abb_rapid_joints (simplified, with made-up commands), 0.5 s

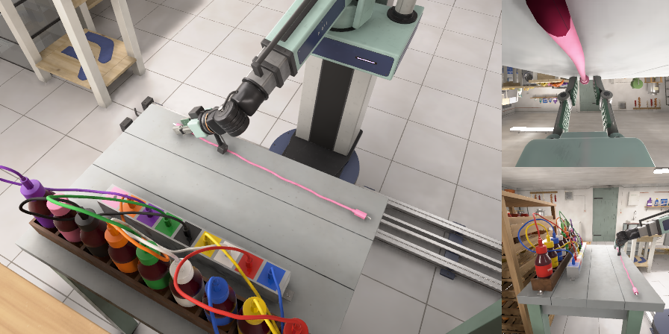R joints 11 69 31 31 -59 -72 -76, 516 -280 820, -4 -82 -57, 100 -6 1, 27. Torso joints 649. Base. Camera 1108 287 1666, -52 -29 -80, -48 88 -1
MoveAbsJ [11.2,68.8,30.8,30.5,-58.7,-71.7,-76.1], v10, fine, tool0;
g_MoveTo 26.8;
Set_torso [649.3];
Set_base [0.0,0.0,0.0];

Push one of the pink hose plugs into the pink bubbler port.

MoveAbsJ [11.1,68.6,31.1,30.9,-58.8,-71.6,-75.9], v10, fine, tool0;
g_MoveTo 0.0;
Set_base [0.0,0.1,0.0];
